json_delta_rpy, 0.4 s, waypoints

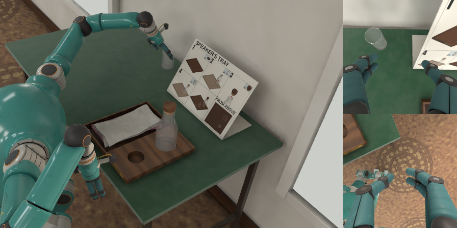R 309 -351 218, 20 4 -98, 16 -99 -1, 26, tips 0 -22 146, 12 21 147, -12 21 147. L 610 509 190, 46 26 -85, 47 -88 -1, 96, tips 0 57 146, 12 -56 147, -12 -56 147. Base. Camera 355 -1159 1208, 15 75 -64, 99 -12 9

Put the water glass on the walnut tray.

{"right": {"position": {"x": -0.2, "y": 0.0, "z": -0.2}, "thumb": {"thumb_x": 0.0, "thumb_y": -0.5, "thumb_z": 0.0}, "index": {"index_x": 0.0, "index_y": 0.7, "index_z": -0.3}, "middle": {"middle_x": 0.0, "middle_y": 0.6, "middle_z": -0.2}}, "left": {"position": {"x": 16.2, "y": 109.4, "z": -36.0}, "rotation": {"roll": 0.5, "pitch": -1.0, "yaw": 16.7}, "thumb": {"thumb_x": 0.0, "thumb_y": -0.4, "thumb_z": -0.2}, "index": {"index_x": 0.0, "index_y": -0.1, "index_z": -0.2}, "middle": {"middle_x": 0.0, "middle_y": 0.1, "middle_z": -0.2}}}
